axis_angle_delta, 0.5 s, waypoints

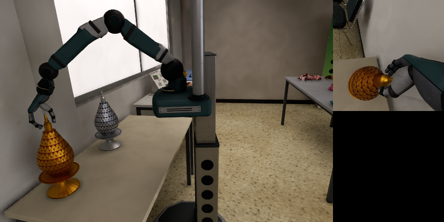R 634 216 361, -21 -14 -97, 88 40 -25, 44, tips 15 17 124, 24 76 125, 7 76 126. Base. Camera -9 1052 677, 10 -94 -31, -99 -8 -6

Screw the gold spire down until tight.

position: -0.3 0.4 0.5; rotation: -0.30 0.12 0.95 63.3; thumb: 0.0 -0.1 0.0; index: 0.0 0.1 0.0
base: 0.0 0.0 0.0
